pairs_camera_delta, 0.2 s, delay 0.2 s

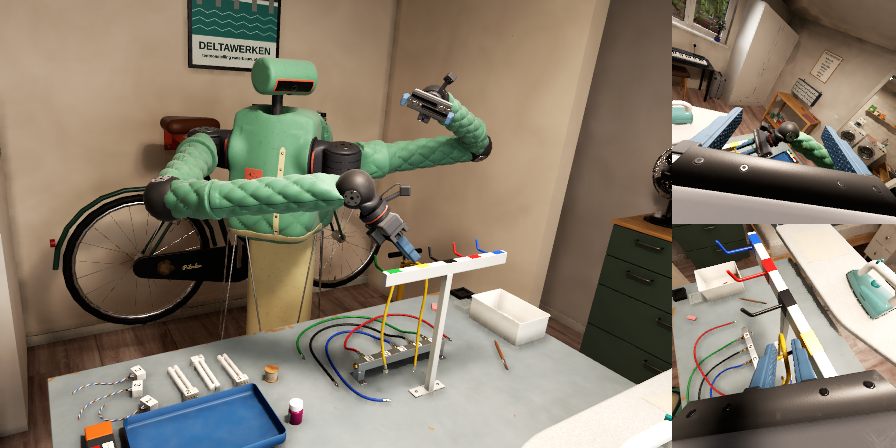R 175 72 1144, 64 71 29, 29 13 -95, 22. L 226 -286 1239, -27 35 -90, -90 -42 11, 110. Camera 784, 8 -95 -31

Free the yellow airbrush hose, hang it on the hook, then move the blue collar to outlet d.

R: position x=-6 y=-37 z=+5 rotation rx=+0.6 ry=+1.8 rz=+0.2 | L: position x=+0 y=+0 z=+0 rotation rx=-0.1 ry=+0.0 rz=+0.0
